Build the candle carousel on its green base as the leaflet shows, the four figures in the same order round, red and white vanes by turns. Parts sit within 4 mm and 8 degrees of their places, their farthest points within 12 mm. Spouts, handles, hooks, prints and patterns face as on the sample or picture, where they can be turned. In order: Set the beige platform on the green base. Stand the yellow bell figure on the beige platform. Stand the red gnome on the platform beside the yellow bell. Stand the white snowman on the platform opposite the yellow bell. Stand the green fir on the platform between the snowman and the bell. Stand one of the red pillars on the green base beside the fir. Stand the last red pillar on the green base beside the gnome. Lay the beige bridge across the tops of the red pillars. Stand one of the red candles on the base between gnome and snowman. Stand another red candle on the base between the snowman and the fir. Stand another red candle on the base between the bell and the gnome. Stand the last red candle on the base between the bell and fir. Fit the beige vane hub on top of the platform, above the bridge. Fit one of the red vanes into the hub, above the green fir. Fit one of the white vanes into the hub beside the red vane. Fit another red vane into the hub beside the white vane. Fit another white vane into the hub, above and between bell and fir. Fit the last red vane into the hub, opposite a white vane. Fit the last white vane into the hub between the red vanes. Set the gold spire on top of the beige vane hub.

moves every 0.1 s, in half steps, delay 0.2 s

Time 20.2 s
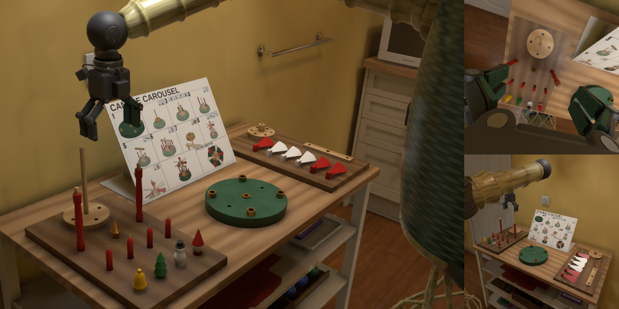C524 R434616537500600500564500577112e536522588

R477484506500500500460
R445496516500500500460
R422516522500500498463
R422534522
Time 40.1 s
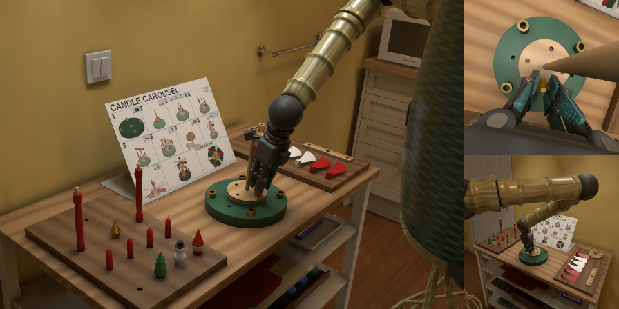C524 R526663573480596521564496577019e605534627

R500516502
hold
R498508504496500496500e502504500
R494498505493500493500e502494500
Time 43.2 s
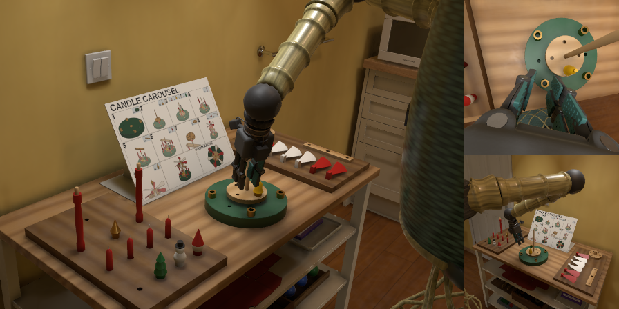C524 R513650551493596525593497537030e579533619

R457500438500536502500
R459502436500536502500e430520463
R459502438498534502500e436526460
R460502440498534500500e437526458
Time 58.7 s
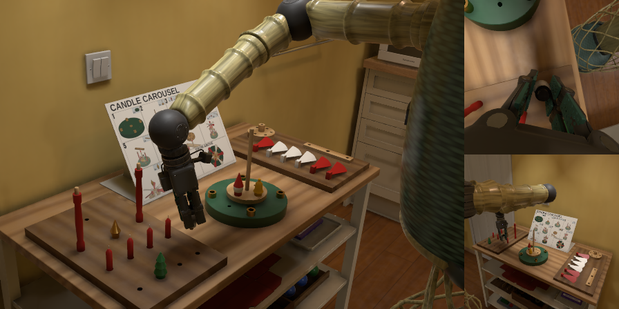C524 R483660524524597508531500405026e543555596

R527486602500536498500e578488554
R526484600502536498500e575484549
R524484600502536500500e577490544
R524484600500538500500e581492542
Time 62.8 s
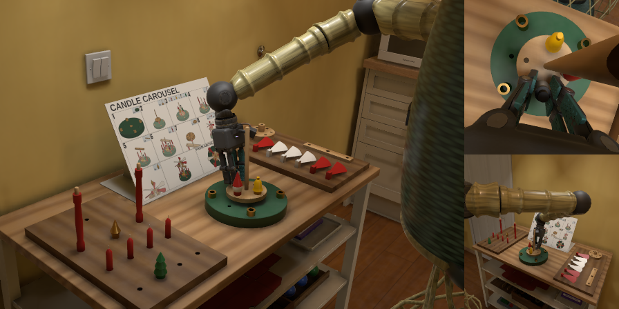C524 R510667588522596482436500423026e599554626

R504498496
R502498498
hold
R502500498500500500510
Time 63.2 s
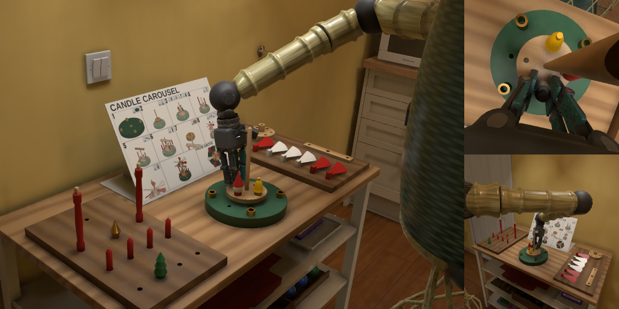C524 R510666587519597484436500423026e601553626

R502500498500500500509
hold
hold
hold
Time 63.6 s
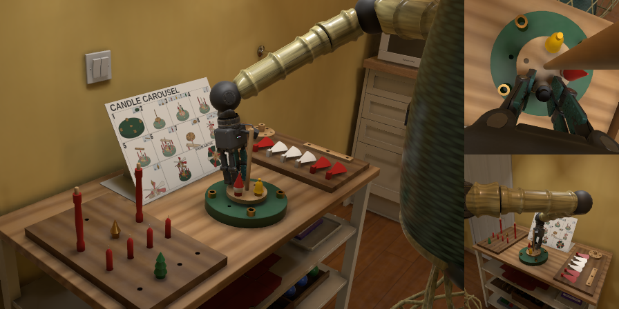C524 R511666587519597484436500423035e601553626

hold
R498484500
R496466502
R489438509500504500500e515482505
R481422508500510498500
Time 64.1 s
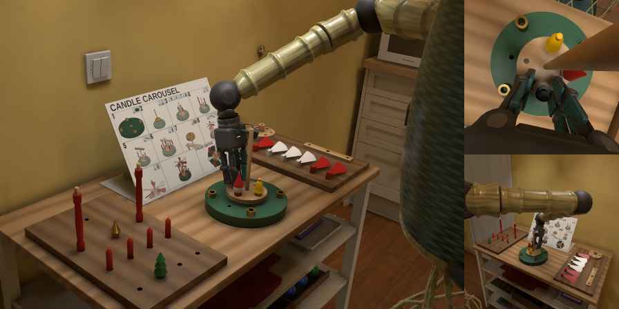C524 R511665587519597484436500423035e601553626

R462434482500514498500
R444462447500518500500
R436484424500518500500
R437494414500518500500e429510479
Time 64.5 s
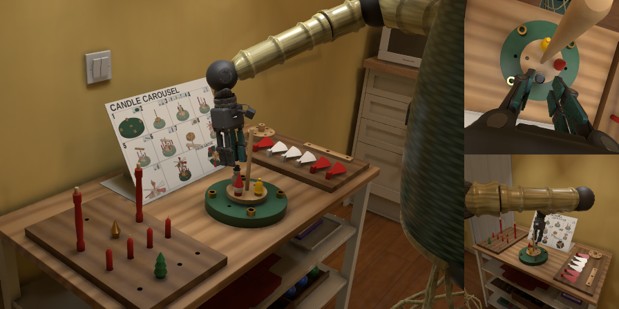C524 R506651587518597482431500427035e601548627

R441500412500520500500e431514477
R445502411500520500500e431510475
R446502409500518500500e431506473
R450502407500518500500e433510471
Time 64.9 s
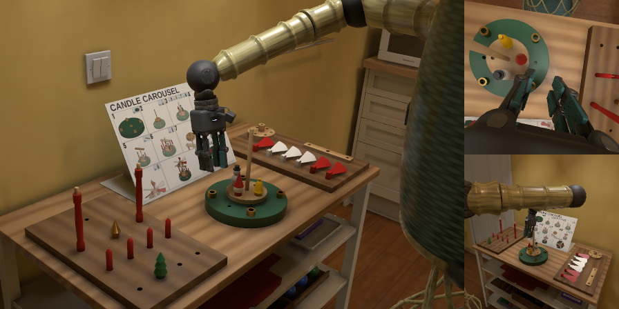C524 R492649570516597480421500438035e587549622

R454502402500518500500e434510469
R460502402500518500500e438510468
R466504399500520502500
R469502399498520502500
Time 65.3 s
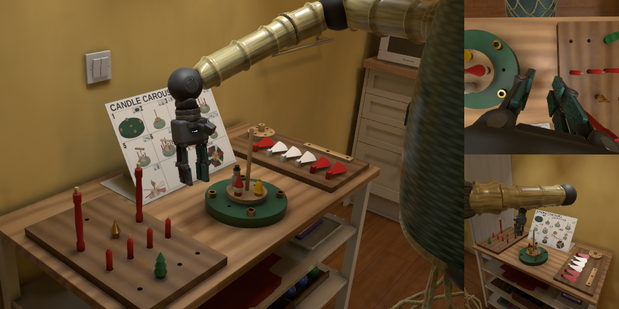C524 R481650549513597478414501450035e571551616

R475502398498518500500
R480502400500518500500e446508463
R484502399500520500500e450514463
R485504397500520500500
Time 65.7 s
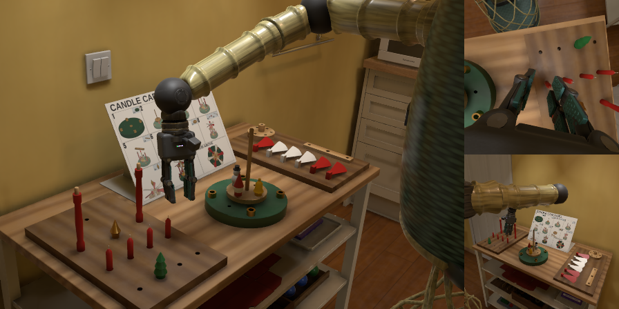C524 R474651527510597476407500463035e558552608

R487508397500518500500
R488510401500518502500
R491514414500516502500
R493518432498512500500e468522467
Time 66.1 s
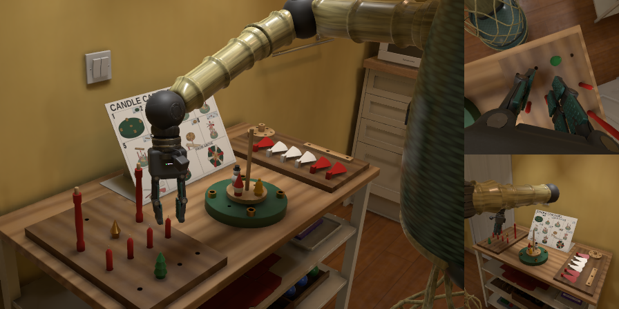C524 R470652505507597476403501477035e546554599

R496520462498508500500
R498520484
R498512496
R500504498
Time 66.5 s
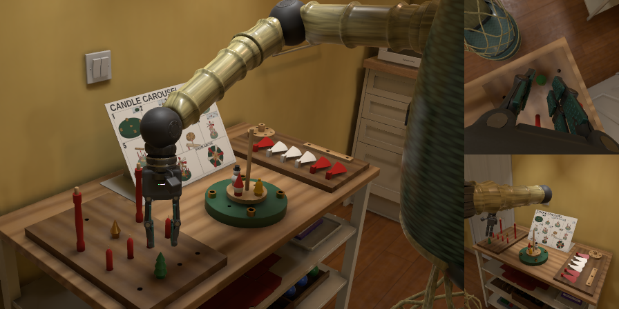C524 R469656490504597475401500486035e538558591

hold
hold
hold
hold
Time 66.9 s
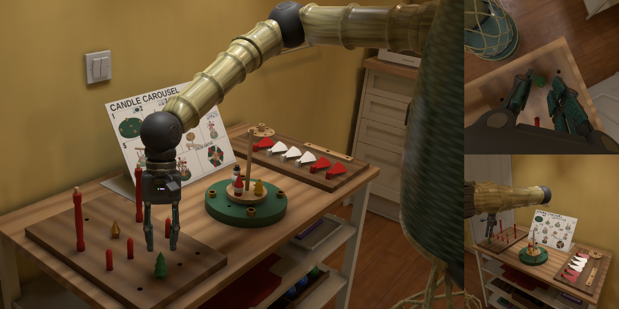C524 R468657490503597475401500486035e538559591

R498508500500502500509
R498522500
R498538498
R498550498
R500548500500500502500
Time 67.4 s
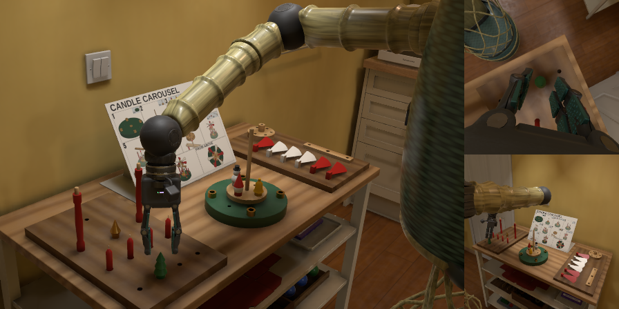C524 R468661490503597475401500487044e538560590

R502538500
R500526500
R500516500
hold
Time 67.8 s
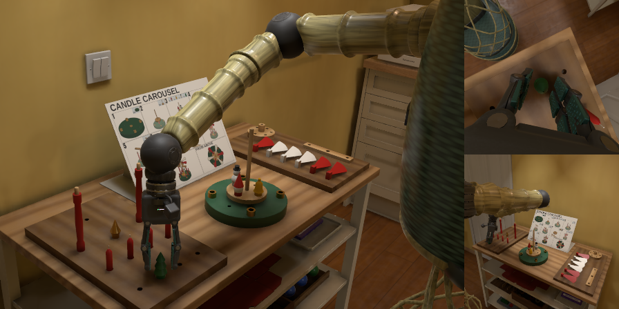C524 R468670490503597475401500487044e537565588

R500502500
hold
hold
R500498498500500500460
R500498498500500500460
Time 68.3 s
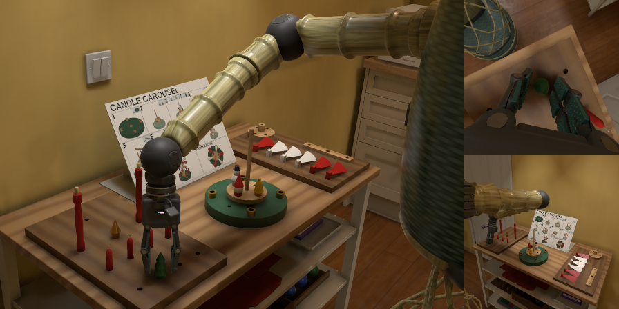C524 R468672490503597475401499487044e537566588

R500500500500500500460
R500500500500500500470
hold
hold
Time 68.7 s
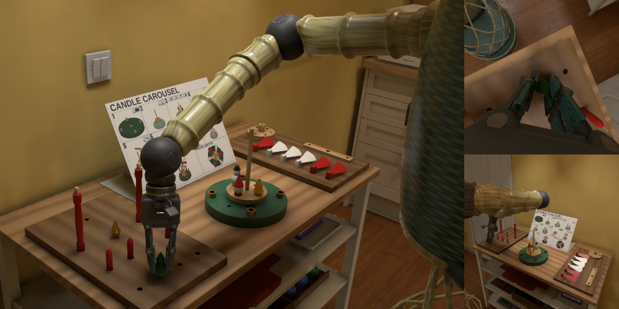C524 R468672490503597475401499487022e537566588

hold
hold
R502486500
R504470502
R523454512500504500500e521474528
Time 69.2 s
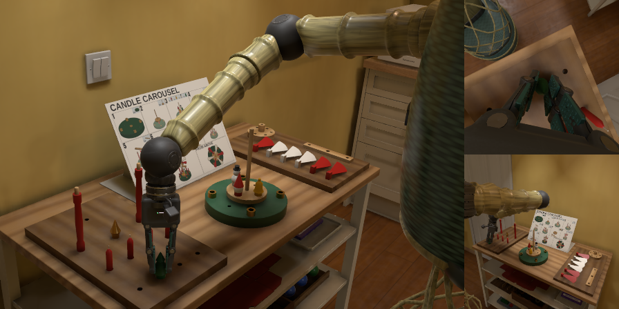C524 R468671490503597475401499487022e537566588

R549448525500508500500e539472544
R572458539500512500500e558474558
R587470547500512498500
R593480549500514498500
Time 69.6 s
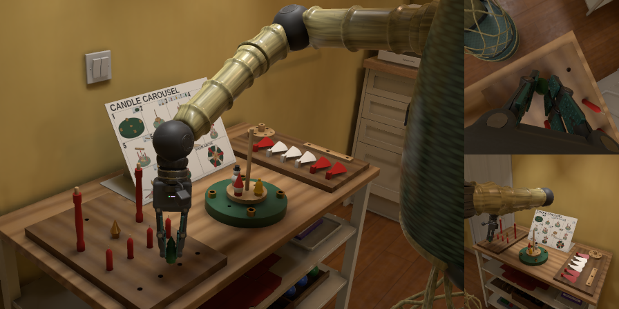C524 R475662493501597475400499491022e542561594

R595484549500514498500
R596486550500514498500
R596484554500514498500e596488558
R594486557500514498500e602492554
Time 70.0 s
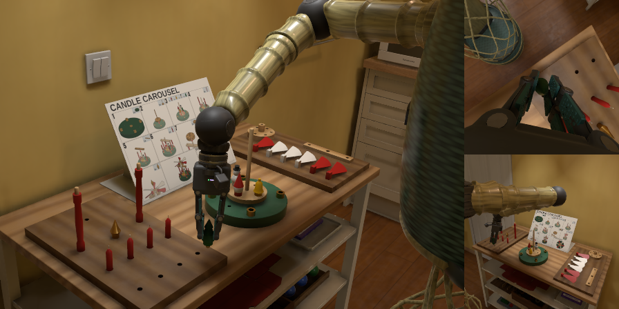C524 R496657504498597475400499502022e558556608

R591486561500514498500e608490549
R583484568500514498500
R576484575500514498500
R569484583502514498500
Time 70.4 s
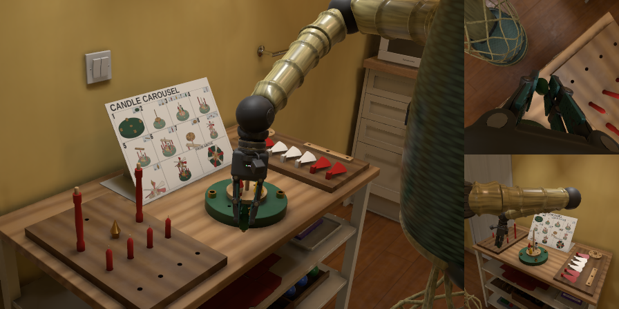C524 R516654517495597475401499513022e581553620

R559484588502514498500
R550486595500514498500e631488521
R538484601500514500500
R529484604500514500500
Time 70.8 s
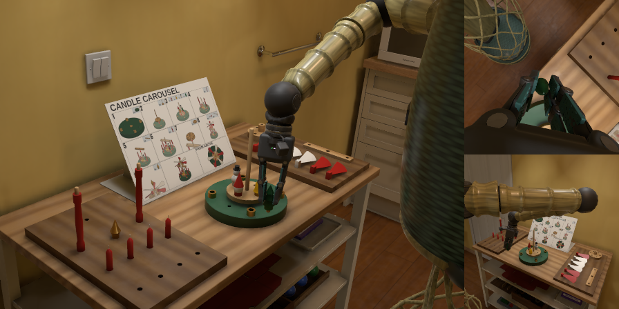C524 R530650536493597475403499524022e608548628

R519484605502514498500
R507484606502514498500
R501486606502514500500
R497486609502514500500
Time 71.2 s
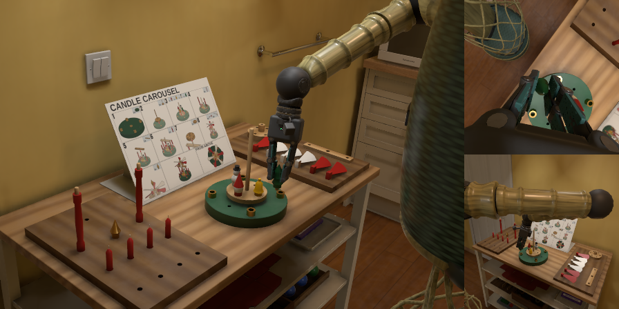C524 R536647559491597476406500534022e634545630

R497488609500514500500
R491492607500514500500
R484500598502516500500
R466522558502516500500e480506502
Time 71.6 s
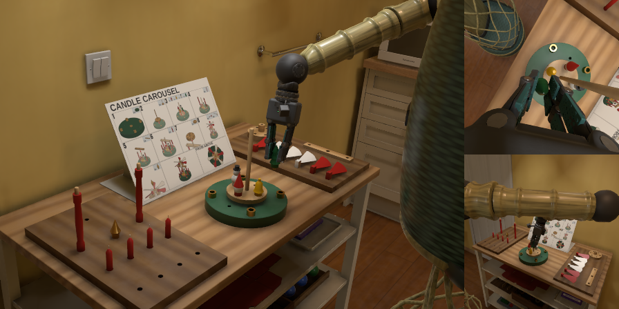C524 R536644583488597477410500544022e648543628

R451546513502514500500e446512508
R452556479502512500500e432516507
R464554465502510500500
R481542474500506502500
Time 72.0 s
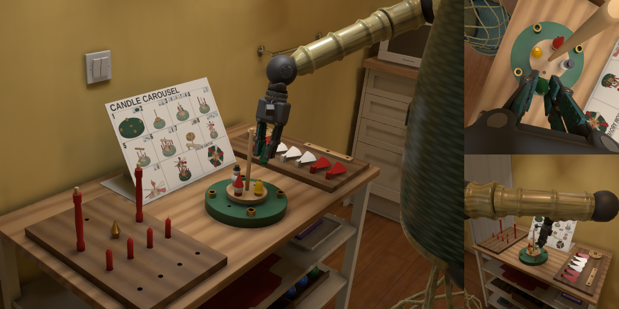C524 R529650593486597478416500554022e645544629

R495528486
R499516492
R500510496
R498504496
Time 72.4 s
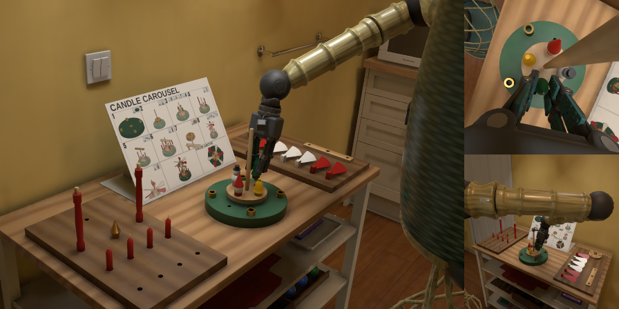C524 R525658589485597479418500557022e636547630

hold
R500498498
hold
R502500500
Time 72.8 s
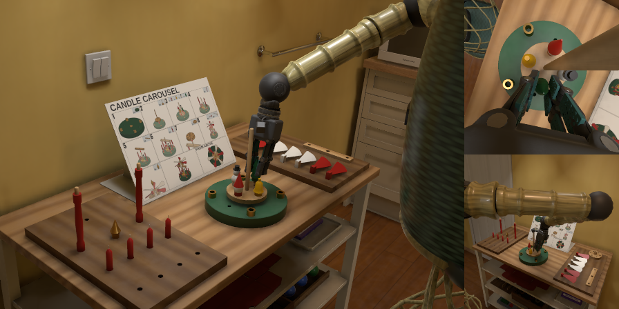C524 R525659588485597479418500557022e635547630

R500500500
hold
hold
R502502500
R502506502
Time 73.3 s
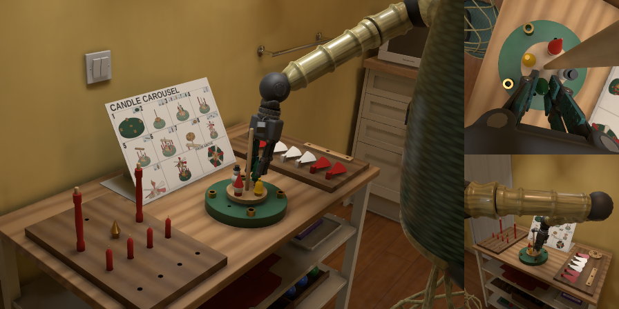C524 R525660589485597479418500557022e635547630

R502506502
R500506500
R500506498
R500508498
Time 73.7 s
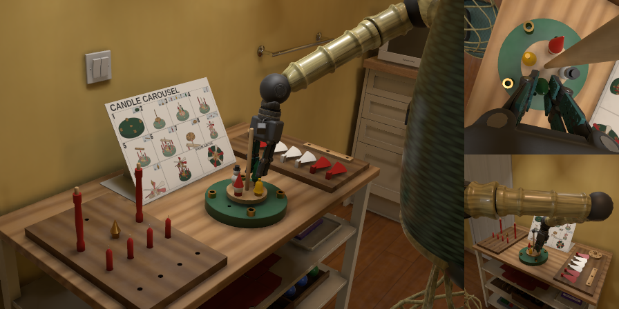C524 R525661589485597479418500557022e636548630

R500508500
R500506500
hold
hold
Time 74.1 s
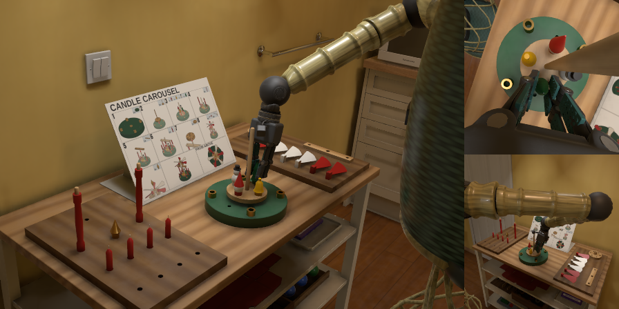C524 R525662589485597479418500557022e635548630

R502510500498502502500
R502518502496502504500
R502520502496500502500
R502520500
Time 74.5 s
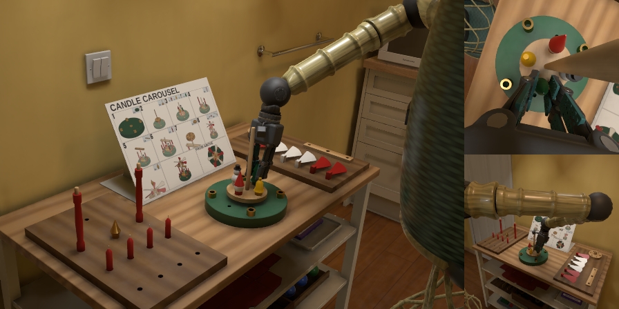C524 R525663589484596478418499557022e635548630

R500516498500500500500
hold
R500506496504500496500
R497498494507500493500
